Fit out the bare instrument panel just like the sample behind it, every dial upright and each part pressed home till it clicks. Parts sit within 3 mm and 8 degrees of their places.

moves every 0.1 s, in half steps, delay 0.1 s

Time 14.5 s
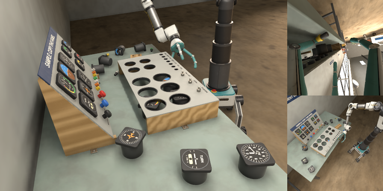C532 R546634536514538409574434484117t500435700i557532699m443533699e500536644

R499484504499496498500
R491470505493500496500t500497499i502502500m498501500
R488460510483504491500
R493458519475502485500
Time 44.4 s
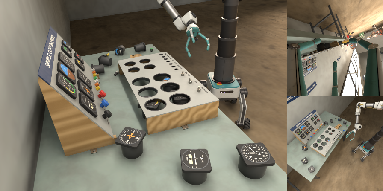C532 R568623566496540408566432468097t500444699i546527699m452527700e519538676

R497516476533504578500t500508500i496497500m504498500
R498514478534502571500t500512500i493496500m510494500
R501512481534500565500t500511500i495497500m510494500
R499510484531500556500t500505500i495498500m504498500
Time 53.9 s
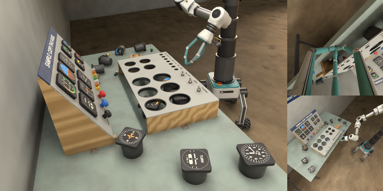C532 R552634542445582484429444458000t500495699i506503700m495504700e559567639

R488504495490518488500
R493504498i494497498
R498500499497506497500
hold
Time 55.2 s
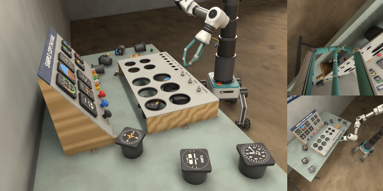C532 R550636541446583485435447445000t500495699i506504700m495504700e558565638

R506500507542436523500e490478486
R508500506544436522500e490478486
R506500507544436522500e490478486
R506500507544438522500e490480488
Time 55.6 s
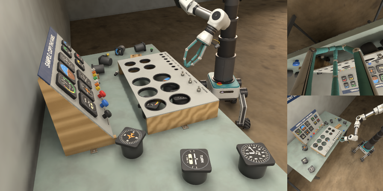C532 R551636542441579484467458415000t500495699i506504700m495504700e557562636

R507500508542440521500
R506500507537448520500
R506500507534456517500
R506500505534458517500
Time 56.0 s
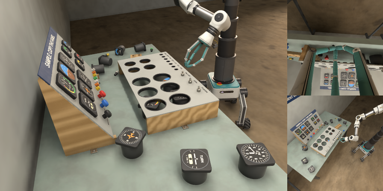C532 R551637543437576482499476403000t500495699i506504700m495504700e555559635

R506500505537454518500
R506500507542450521500
R506500507546446522500
R506500507549446523500
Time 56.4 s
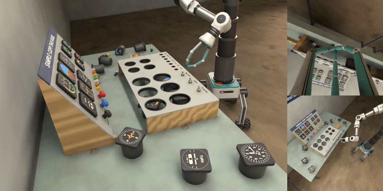C532 R551637543434573481527500404000t500495699i506504700m495504700e556557633

R506500507547446524500
R506500507542452521500e502482485
R506498505537460518500
R504498505537462518500
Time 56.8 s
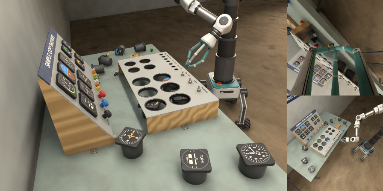C532 R552637544431569480551527418000t500495699i506504700m495504700e556555631

R506500507541460519500
R506500507546454522500
R506500507551450525500
R506500507555450525500
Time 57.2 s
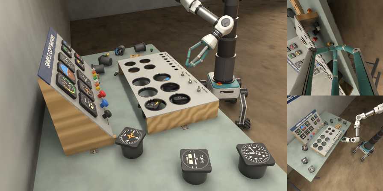C532 R552637544428566479563551442000t500495699i506504700m495504700e557553629

R506500507556450527500
R506500507556450527500
R506500507556452527500e511482480
R504500507551458525500
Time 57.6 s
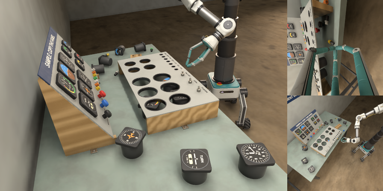C532 R553637545424561478565574481000t500495699i506504700m495504700e559550626

R502502506544464521500
R494506502536470516500
R489508499529476512500
R489508499519484509500
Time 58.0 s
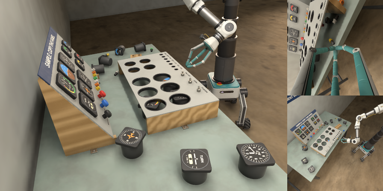C532 R552638545422558477557581510000t500495699i506504700m495504700e560549624

R494504500510490505500
hold
R501498502502498501500
hold
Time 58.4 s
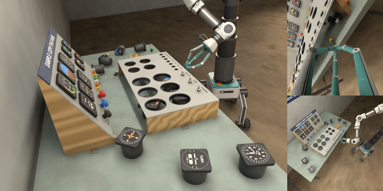C532 R551639545421557476555582516000t500495699i506504700m495504700e560549623

hold
hold
R502498501484510496500
R502498501471520492500
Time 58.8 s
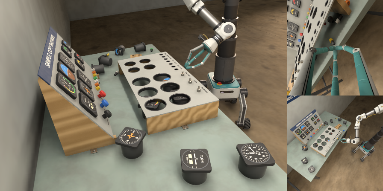C532 R551639545421557476555582515000t500495699i506504700m495504700e560549623

R501498504457532488500
R501496502448536486500
R501498504445540485500
R501496502443540483500
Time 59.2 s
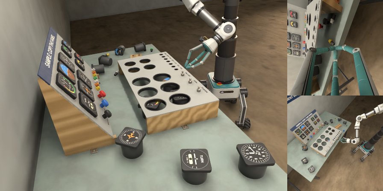C532 R551640545421557476561577483000t500495699i506504700m495504700e560552626

R501496502443540483500e501516512
R501496502443540483500
R501496502443540483500
R502498501445540483500
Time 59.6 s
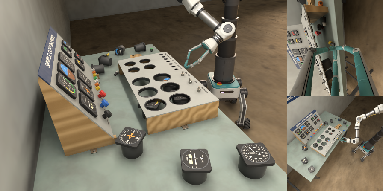C532 R551639545421557476560560447000t500495699i506504700m495504700e560555628

R502496501445540483500
R502498501445540485500
R502496501444542485500
R503498503444542485500
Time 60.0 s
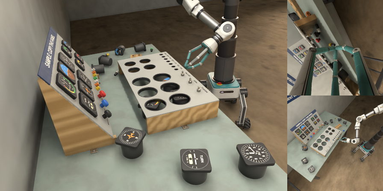C532 R551640545421557476549534419000t500495699i506504700m495504700e561559630

R502496501443540483500
R501498504443540483500e501516512
R501496502443540483500
R501496502444540485500
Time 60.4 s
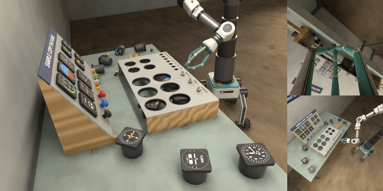C532 R551639545421557476530501405000t500495699i506504700m495504700e562562632

R502496501444540485500
R502498501445540485500
R496502501452536485500
R485508498459530487500
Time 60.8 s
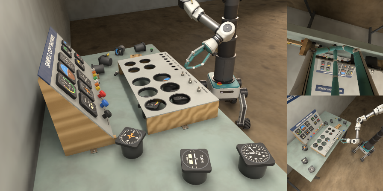C532 R551640545421557477507470405000t500495699i506504700m495504700e563565635

R469520493473518493500
R457528488
R457524488
R464512490498500499500
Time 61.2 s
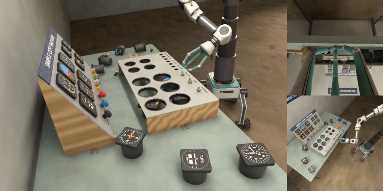C532 R545644543421557476498459409000t500495699i506504700m495504700e564567635

R473504493
R478498496
R482498497500500500500
R482498497
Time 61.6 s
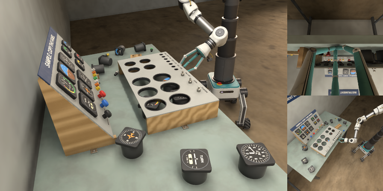C532 R540644542422557476498459409000t500495699i505504700m495504700e563566636

R485498498e496492493
R487496498
R491496498
R493496498
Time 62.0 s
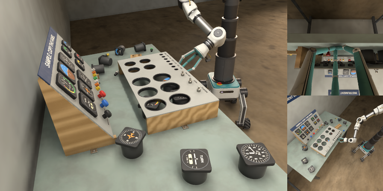C532 R538644541421557476498459409000t500495699i506504700m495504700e562565635

R496496499
R496496499
R494496502
R494498502
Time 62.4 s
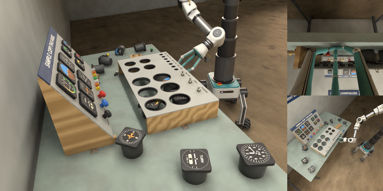C532 R537644541421557476498459409000t500495699i506504700m495504700e562565635

R494498502
R501496502
R521486506
R546478514
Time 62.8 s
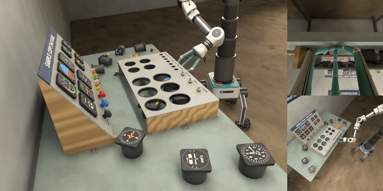C532 R537644541421557476498459409000t500495699i505504700m495504700e562565635

R562472519
R564472521
R548476515
R530484510
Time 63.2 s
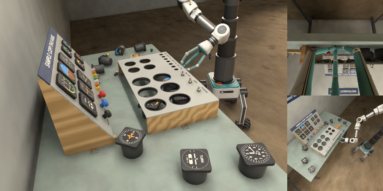C532 R546640544422557476498459409000t500495699i505504700m495504700e562566636

R516490506
hold
hold
hold
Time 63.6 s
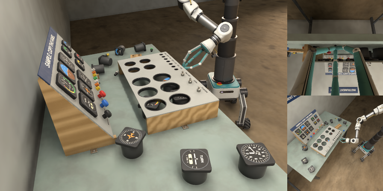C532 R548639544421557476498459409000t500495699i505504700m495504700e562566636

hold
R504492505496490501500t500503499i495497498m505497498
R504488507490480501500t500499500i498498499m502499499
R503486512488470501500t500491500i505502499m493504499
R504484513486468502500t500495500i502501500m496503500e434484544
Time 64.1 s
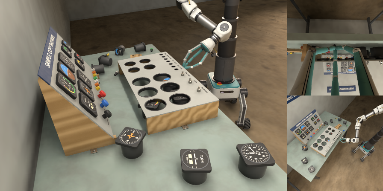C532 R548638544424556468506456411002t500492699i507503699m494504699e557565639

R506484513486466502500t500492500i506504500m493504500e436480544
R506482513484468503500t500496500e440480543
R506484513484468503500t500492500i508505500m492504500
R506484513484468503500t500497500i503502500m497501500
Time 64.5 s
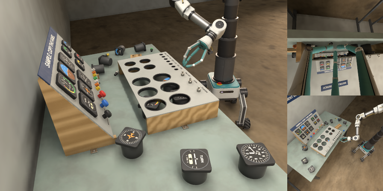C532 R549636545431551450522448417020t500483699i513508699m486509700e547562646

R505486511486466502500t500493500i506504500m494503500
R505486511487466504500t500497500i503502500m497501500
R505484511485466505500t500493500i507504500m493503500
R505484511485468505500t500498500i503502500m497501500
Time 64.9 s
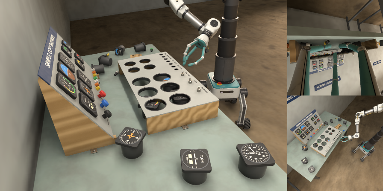C532 R550633545441546434538443427033t500477699i519512699m480512700e540559653

R503486512484468503500t500493500i507504500m494503500
R503486510483468505500t500497500i503501500m498502500
R503486510483468505500t500493500i507503500m494504500
R505486511483468505500t500498500i502501500m497502500e467472529
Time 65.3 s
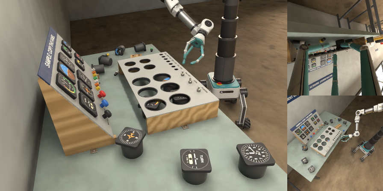C532 R551631546453537420551438441047t500470699i526515699m475515700e534556659

R503486510483468505500t500493500i506504500m494503500
R503486510483468505500t500497500i502502500m498501500
R503486510483468505500t500493500i506504500m494503500
R503488510483468505500t500498500i502501500m497501500
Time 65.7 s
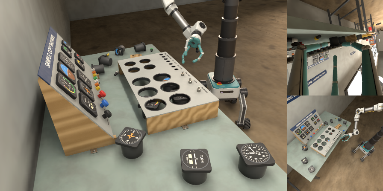C532 R553628546467528410562434457059t500464699i531518700m469518700e529552663

R502486508483468505500t500493500i506503500m493504500
R501488504483470505500t500498500i503501500m498502500
R501488498483472505500t500493500i507504500m494504500
R501490489487476506500t500490500i510506500m491505500
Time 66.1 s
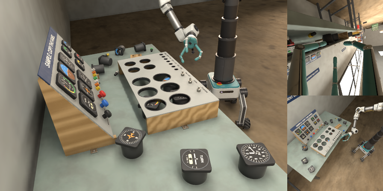C532 R553626546482518403569433474071t500458699i537521700m464521700e527550666

R500492487491482505500t500485500i513508500m487507500
Rt500484500i514508500m485508500
R503496495496494501500t500484500i514508500m485509500
Rt500484500i515508500m485509500
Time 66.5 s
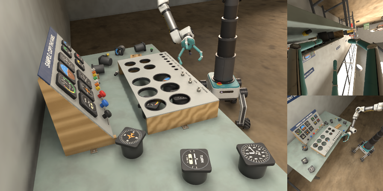C532 R554625544489514402572433483113t500437699i554531700m445531700e527549665

Rt500484500i515508500m486508500
Rt500489500i510506500
Rm495503499
hold
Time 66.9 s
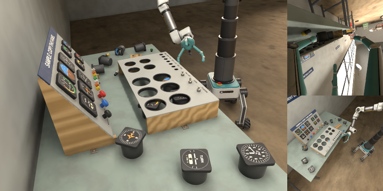C532 R554625544490513401572433484146t500420700i569540700m432539700e527549665

hold
R481496493
R459498483
R440498474
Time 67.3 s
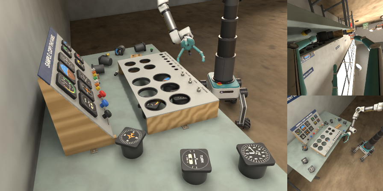C532 R552625543490513401572433484147t500420700i569540700m431540699e527549665

R435500471
R433500472
R435500471m501499500e503490480
R444502466503502497500
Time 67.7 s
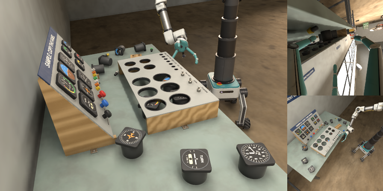C532 R541626538490513401572433484147t500420700i569540700m431540699e527548663

R458504462507502494500t500501500i499499499m501499500
R474510462512506490500t500504501i495497501m506497502
R487512464516508489500t500502500i499500500m503499500
R496516472521506494500i499500500m501500500
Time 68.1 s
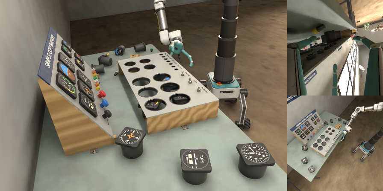C532 R535628531488518402569431479139t500423700i566538700m435537700e528547660

R499520482522504498500t500507501i490494501m509495501
R494520487522508491500t500501500i499499500m501499500
R492516488521514486500t500503499i498498499m502498499
R500508494516508485500t500502499i499499499m501499499
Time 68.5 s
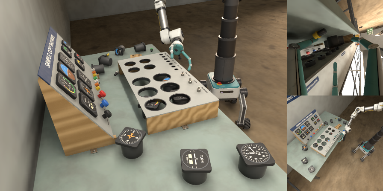C532 R533632528485531406565431467132t500426700i563536700m438536700e528546658

R512502499512498490500t500504500
R520500505507492496500t500505501i494497501m506497501
R526498505t500513501i485492501m516491501
R530496504t500519500i477487500m524487500
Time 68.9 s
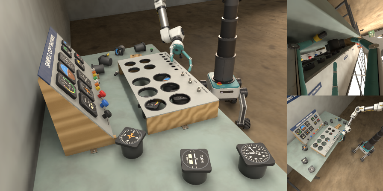C532 R535634528488536408562430464112t500435700i554531700m447530700e528545658

R530496504500496500500t500497499i505503499m494503499
R529494506500488500500
R526496509501482498500t500503499i503502499m496502499
R522494510501478498500t500505500i498499500m502499500
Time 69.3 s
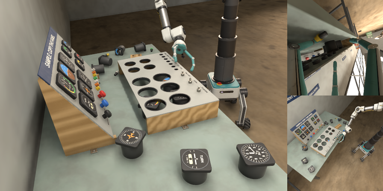C532 R540634529493537407564430468113t500437699i555532700m445531700e527545658

R520496511502476499500t500497500i502501500m498502500
R515498510502478499500t500491500i507504500m493504500
R514498511504480499500t500499500i502501500m498501500
R513496509504484499500t500499500i502501500m498501500
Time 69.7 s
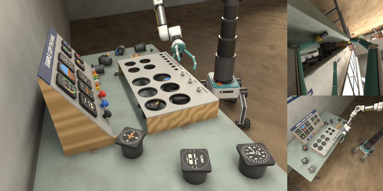C532 R543634530505537407567430475118t500434699i557533700m443533700e526542658

R511498509504486499500
R510496507502488499500
R510496505502490499500
R510496505500492500500
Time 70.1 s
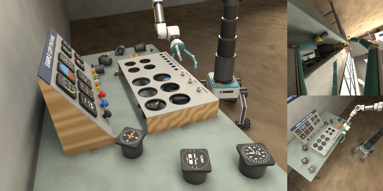C532 R545634531512539408568430479120t500434699i558533700m442533700e525539656

R510496505500492500500t500501500i499500500m501500500
R508496506500492500500
R507496504502492499500
R507496504502492499500
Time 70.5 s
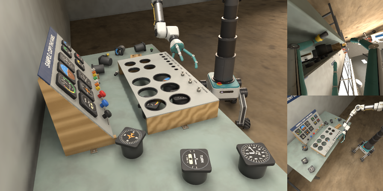C532 R546634531516539409569430482119t500434699i557533700m443533700e525537655

R507494504500492500500
R503488503497498505500
R499478502494506508500
R496464499497520503500
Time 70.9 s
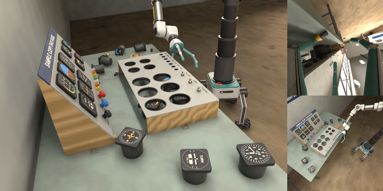C532 R546633531517538409570431484119t500434699i557533700m443533700e525536655

R498454501498532494500
R513454509502532491500
R533464520504526493500e489506534
R544474531505516496500
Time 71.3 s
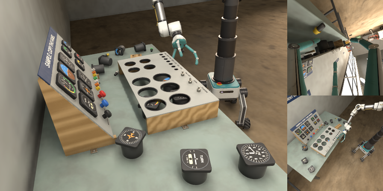C532 R546626532503539408564429472119t500434699i557533700m443533700e523539663

R550480535
R540486530
R527490521
hold
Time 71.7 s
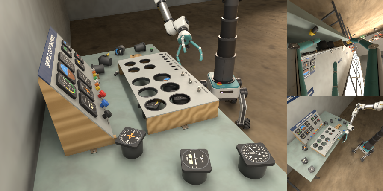C532 R553624537500541409563429469119t500434699i557533700m443533700e521538665

hold
R505496503
R505496503
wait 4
R505496503
hold
hold
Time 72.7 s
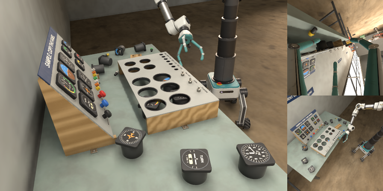C532 R553624537500540408563429469119t500434699i557533700m443533700e521538665

R504496501
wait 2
R507496504505500517500t500504500i497497500m504498500
R512500505513502536500t500507500i493495500m507495500
R517504508520502553500t500502500i499499500m501499500
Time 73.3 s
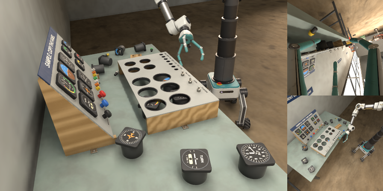C532 R554624537497542409568434467110t500439699i553531700m447531700e522538664

R517508509527502563500t500504500i497499500m503498500e514490456
R516512512530502568500t500509500i493496500m507496500e520490446
R515514514533500570500t500512500i490494500m510494500e526494438
R514514513534500565500t500512500i490494500m510494500
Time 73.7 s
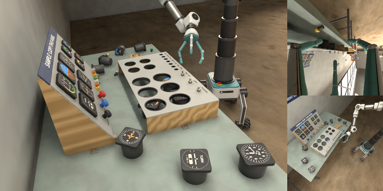C532 R555627539480551416585467459092t500448699i546526700m454526700e525536657

R514512513532498559500t500505500
R514508511530498552500t500514498i483490497m517490497
R513508509530498545500t500504500i497499500m503499500
R514508506534498546500t500504501i497498501m503498501
